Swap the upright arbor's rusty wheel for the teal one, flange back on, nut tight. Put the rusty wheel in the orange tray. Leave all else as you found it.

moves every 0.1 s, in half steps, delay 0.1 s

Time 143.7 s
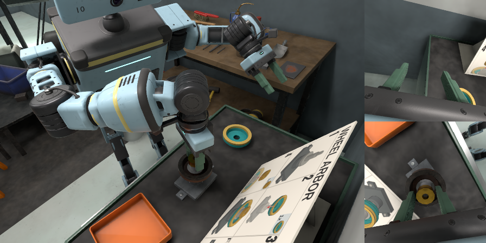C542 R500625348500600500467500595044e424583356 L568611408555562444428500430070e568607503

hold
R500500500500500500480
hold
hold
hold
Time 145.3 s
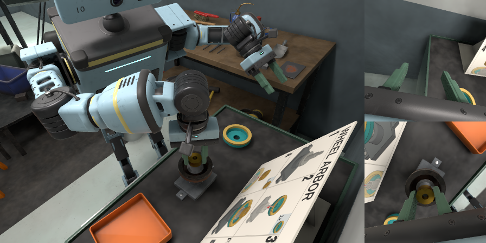C542 R500625348500600500401500485035e424584356 L568611408555562444428500430070e568607503

R498500499500390500500
R498500499499390502500
R498500499497390500500
R498500499498390499500
R498500499499390502500
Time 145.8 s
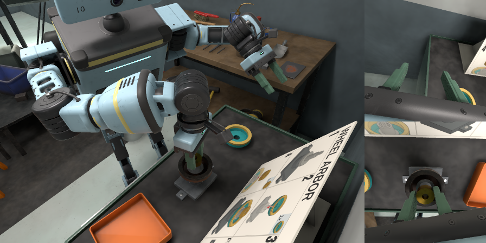C542 R500625348500600500463500407035e424585356 L568611408555562444428500430070e568607503

R498500499499390502500
R498500499499390502500
R498500499498390499500
R498500499498390499500
R498500499497390500500
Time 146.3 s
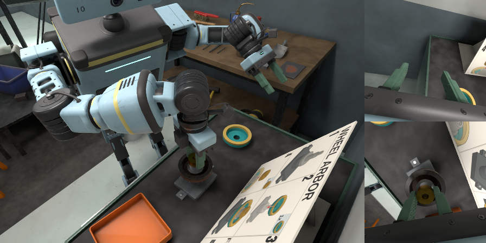C542 R500625349500600501561500421035e425585356 L568611408555562444428500430070e568607503

R498500499497390500500
R498500499500390500500
R498500499500390500500
R500500497500390500500
R500500497500390500500
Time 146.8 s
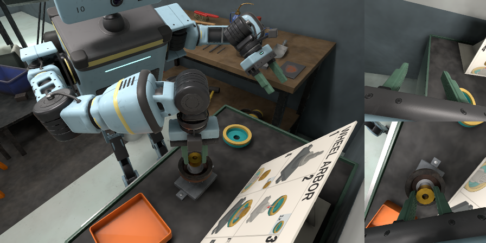C542 R500625349500600500599500513035e425585355 L568611408555562444428500430070e568607503

R500500497498390499500
R500500497498390499500
R500500497499390502500
R500500497499398502510
R500500497500436500509
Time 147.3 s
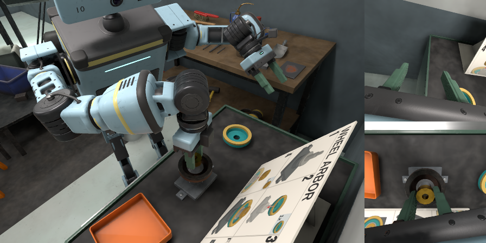C542 R500624349500600500540500592035e425586356 L568610408555562444428500430070e568607503

R501500498498476499500
R502500501
R499500502500508500500
R500500500500548500500
R500500500500588500500
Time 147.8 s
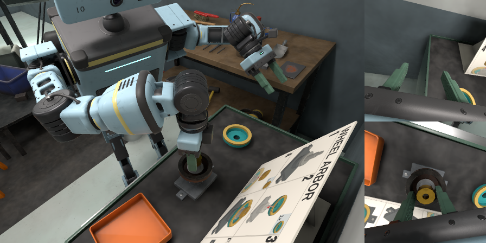C542 R500624348500600500528500596044e424586355 L568611408555562444428500430070e568607503

R500500500500606500500
R500500500500610500500
R500500500500610500500
R500500500501610498500
R500500500501610498500
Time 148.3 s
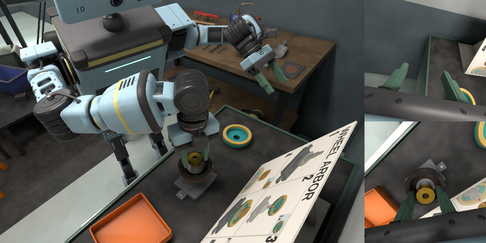C542 R500625348500600500596500528044e425586356 L568611408555562444428500430070e568607503

R500500500501610498500
R502500501500610500500
R500500500500610500500
R500500500500610500500
R500500500501610498500
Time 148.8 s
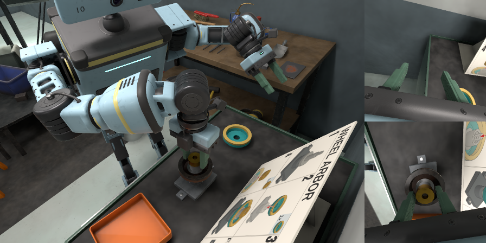C542 R500624348500600500573500431044e425585356 L568611408555562444428500430070e568607503

R500500500501610498500
R500500500500610500500
R500500500500610500500
R500500500500610500500
R500500500500610500500
